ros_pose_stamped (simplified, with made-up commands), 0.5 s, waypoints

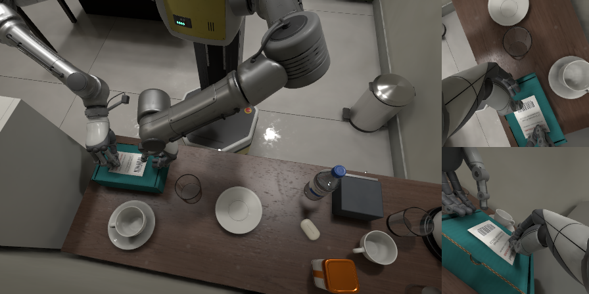R 641 -112 85, 36 22 -91, 86 30 41, 0, tips 19 50 132, 24 58 136, 6 54 134, -11 55 131. L 615 9 111, 32 -65 -69, 16 -68 71, 19, tips 16 -33 134, 25 -69 135, 7 -68 135, -12 -68 131. Base. Camera 808 317 801, -39 -15 -91, -29 96 -3
right_pose: {position: {x: 0.6412, y: -0.1123, z: 0.0846}, orientation: {x: 0.559, y: 0.801, z: 0.196, w: 0.087}}
right_gripper: {position: 0.0000}
right_thumb: {thumb_x: 0.0185, thumb_y: 0.0496, thumb_z: 0.1325}
right_index: {index_x: 0.0243, index_y: 0.0583, index_z: 0.1356}
right_middle: {middle_x: 0.0064, middle_y: 0.0536, middle_z: 0.1342}
right_ring: {ring_x: -0.0112, ring_y: 0.0551, ring_z: 0.1315}
left_pose: {position: {x: 0.6153, y: 0.0086, z: 0.1114}, orientation: {x: 0.909, y: 0.137, z: 0.122, w: 0.373}}
left_gripper: {position: 0.0188}
left_thumb: {thumb_x: 0.0157, thumb_y: -0.0335, thumb_z: 0.1341}
left_index: {index_x: 0.0248, index_y: -0.0692, index_z: 0.1353}
left_middle: {middle_x: 0.0069, middle_y: -0.0678, middle_z: 0.1353}
left_ring: {ring_x: -0.0118, ring_y: -0.0678, ring_z: 0.1314}
base: {forward: 0.0000, left: 0.0000, turn_left: 0.000}

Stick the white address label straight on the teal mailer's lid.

right_pose: {position: {x: 0.6407, y: -0.1122, z: 0.0798}, orientation: {x: 0.559, y: 0.802, z: 0.194, w: 0.084}}
right_gripper: {position: 0.0001}
right_thumb: {thumb_x: 0.0194, thumb_y: 0.0639, thumb_z: 0.1260}
right_index: {index_x: 0.0223, index_y: 0.0470, index_z: 0.1312}
right_middle: {middle_x: 0.0060, middle_y: 0.0493, middle_z: 0.1323}
left_pose: {position: {x: 0.6143, y: 0.0194, z: 0.1117}, orientation: {x: 0.911, y: 0.147, z: 0.101, w: 0.373}}
left_gripper: {position: 0.0178}
left_thumb: {thumb_x: 0.0156, thumb_y: -0.0332, thumb_z: 0.1340}
left_index: {index_x: 0.0248, index_y: -0.0686, index_z: 0.1353}
left_middle: {middle_x: 0.0069, middle_y: -0.0679, middle_z: 0.1353}
left_ring: {ring_x: -0.0118, ring_y: -0.0680, ring_z: 0.1314}
base: {forward: 0.0001, left: -0.0001, turn_left: 0.000}
